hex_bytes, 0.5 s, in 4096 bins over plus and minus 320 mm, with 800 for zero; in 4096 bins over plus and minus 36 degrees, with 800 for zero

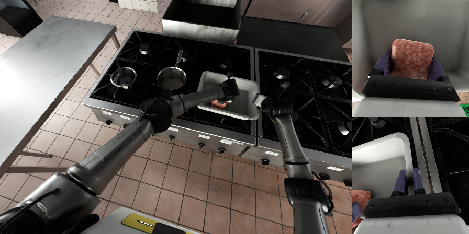R 473 561 378, 16 64 75, 95 10 -28, 16. L 263 566 386, 20 90 39, 89 0 -46, 76. Base. Camera 697, 0 91 42, 100 0 0

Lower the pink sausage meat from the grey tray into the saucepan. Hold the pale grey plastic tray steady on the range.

7FD8007FE807800807DC88F57616058097FC7E437A800800800
